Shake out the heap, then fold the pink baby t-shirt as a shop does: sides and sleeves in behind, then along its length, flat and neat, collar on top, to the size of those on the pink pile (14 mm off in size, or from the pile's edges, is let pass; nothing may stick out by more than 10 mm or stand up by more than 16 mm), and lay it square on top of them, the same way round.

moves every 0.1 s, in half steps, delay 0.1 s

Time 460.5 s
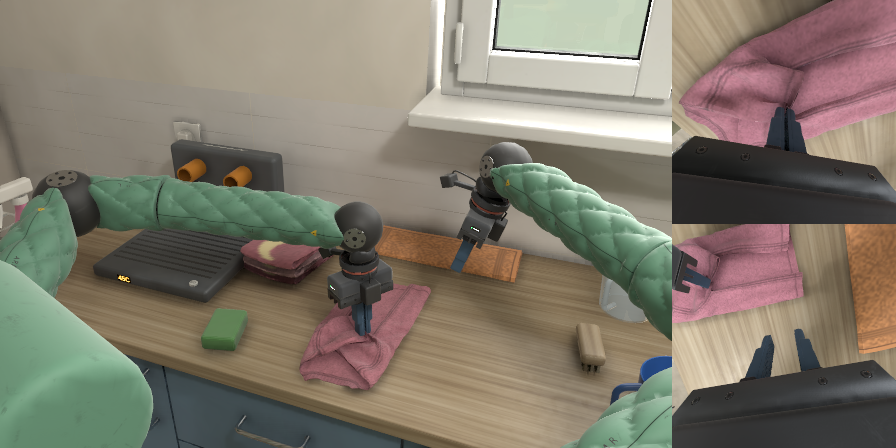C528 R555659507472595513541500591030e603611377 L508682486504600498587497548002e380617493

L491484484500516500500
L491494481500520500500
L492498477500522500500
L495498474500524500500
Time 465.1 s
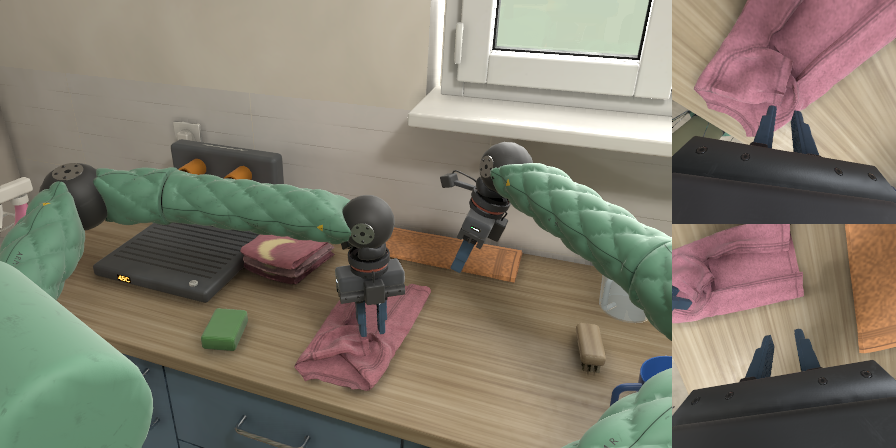C528 R555659506472595513541500591030e603611376 L512674475504600498599496517022e384613493

hold
hold
hold
R499496501 L490490509499492499500
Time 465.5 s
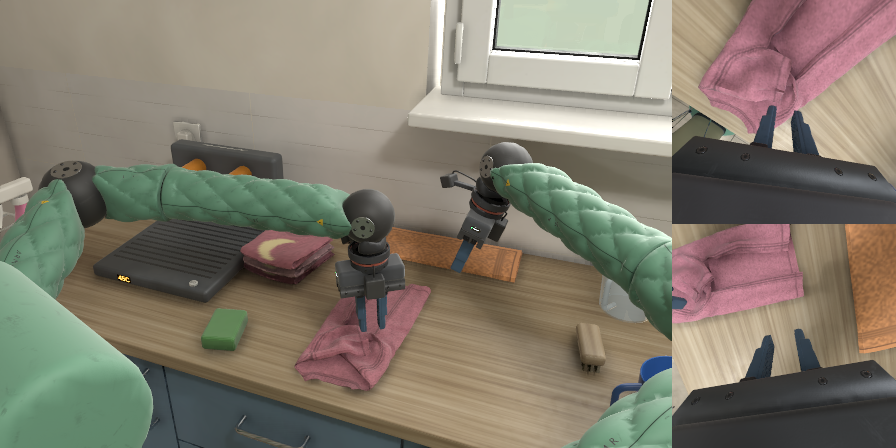C528 R555659506472595513541500591030e603611376 L512672476504600498599496517022e384612492

R498496504 L483482523497484497503
R495498507 L474472540496476496500
R493498510500500500503 L470468550496470496504
R492500512 L471468557496466496500
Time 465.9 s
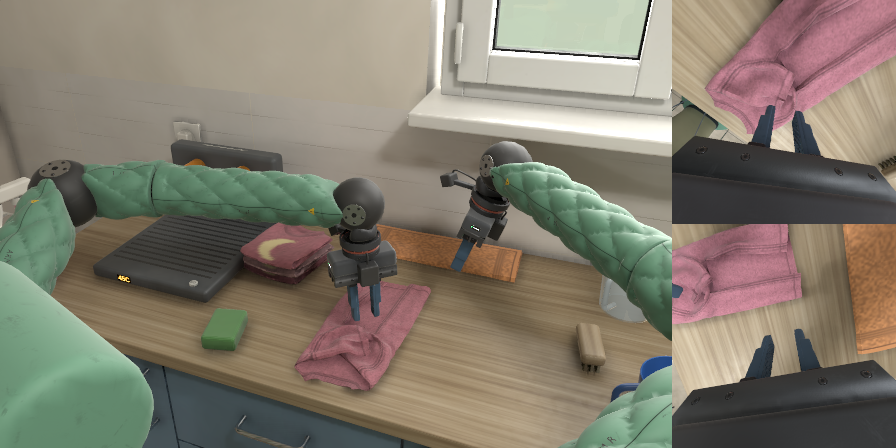C528 R555659508472595513541500591030e602611377 L508668482507600497595495530026e380612492

R491500514 L478472556494466497500
R491500514 L482476557494464497500
R491500514 L489480556494466497504
R489502515 L495486556494468497500
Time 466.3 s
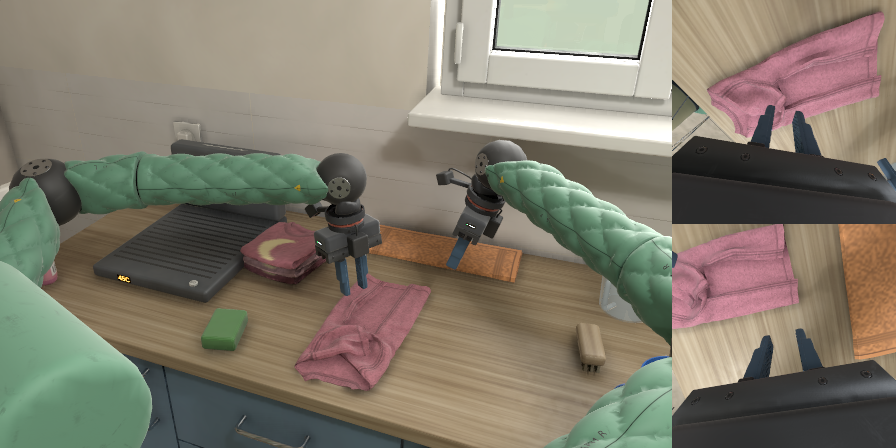C528 R553660511472595513541500591033e601612380 L504663494510599495584494553031e373611492

R485502516 L502490558496468498500
R484502518497500500503 L506496557494470500500
R482502519496500501500 L509498557493474501504e530508503
R478502520 L512500560493476501500
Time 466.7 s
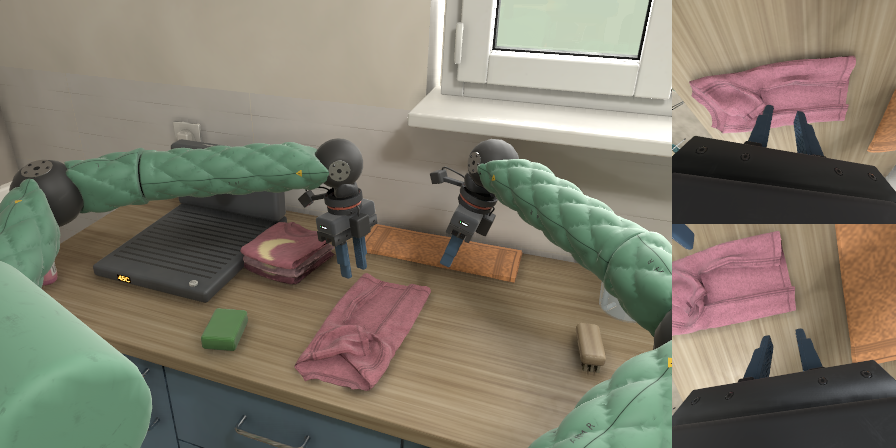C528 R551661515472595511541501591036e598612384 L505662507512599492570497571035e373611492

R475504520499500501500 L516500564494476503500
R474504522496500501500e467510547 L519502564494476503500
R469506523496500501500e464508550 L521504567494476503503
R466506526496500501500 L523506572493476501500
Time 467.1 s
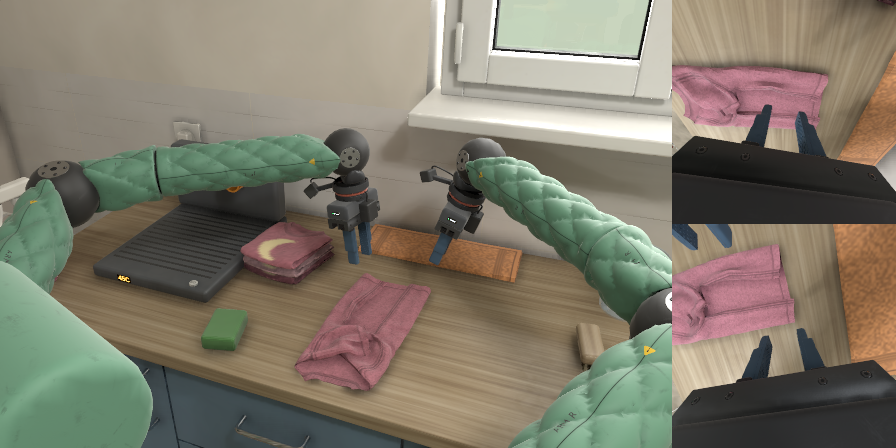C528 R546662520470595509541504591036e594613390 L509663521512599489556502582037e379612492

R466508526 L526508569494476500500
R471506521499500501500 L523508558496480501500
R477504513499500501500 L517506542499486501500
R488498505 L508502520500492500500
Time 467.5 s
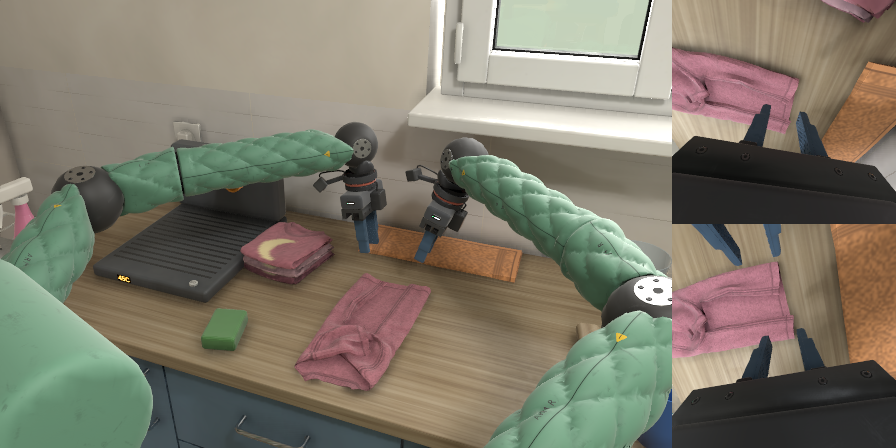C528 R540665525469595507541507591036e589613397 L514665535512598486543507590037e389615493

R494496500 L501498504
hold
hold
hold
